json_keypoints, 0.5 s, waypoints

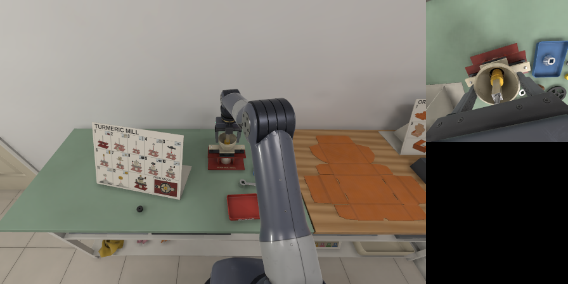R 644 160 166, 0 0 -100, 11 -99 0, 88. Base. Camera 23 163 780, 70 7 -71, 11 -99 0
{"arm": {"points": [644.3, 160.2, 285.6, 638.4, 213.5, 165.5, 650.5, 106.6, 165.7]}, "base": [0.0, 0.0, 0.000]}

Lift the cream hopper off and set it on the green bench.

{"arm": {"points": [635.5, 163.7, 415.5, 630.5, 210.0, 295.5, 642.1, 117.2, 295.6]}, "base": [0.0, 0.1, 0.000]}
